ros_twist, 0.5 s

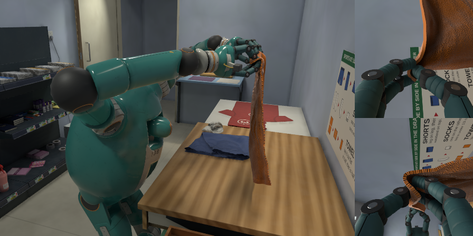R 489 -100 1362, 74 67 -2, -4 1 -100, 0, tips 0 -5 146, 12 5 147, -12 5 146. L 487 131 1362, 78 -62 -6, -1 9 -100, 0, tips 0 6 146, 12 -5 147, -12 -3 145. Base. Camera 512 -995 1476, -26 91 -33, 96 29 3

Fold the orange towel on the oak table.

right_twist: {linear: {x: -0.015, y: -0.018, z: 0.006}, angular: {x: -0.10, y: 0.06, z: 0.00}}
right_gripper: {position: 0.000}
right_thumb: {thumb_x: 0.000, thumb_y: 0.000, thumb_z: 0.000}
right_index: {index_x: 0.000, index_y: 0.000, index_z: 0.000}
right_middle: {middle_x: 0.000, middle_y: 0.000, middle_z: 0.000}
left_twist: {linear: {x: -0.016, y: 0.011, z: 0.007}, angular: {x: -0.02, y: 0.07, z: -0.09}}
left_gripper: {position: 0.000}
left_thumb: {thumb_x: 0.000, thumb_y: 0.000, thumb_z: 0.000}
left_index: {index_x: 0.000, index_y: 0.000, index_z: 0.000}
left_middle: {middle_x: 0.000, middle_y: 0.000, middle_z: 0.000}
cmd_vel: {linear: {x: 0.000, y: 0.000}, angular: {z: 0.000}}
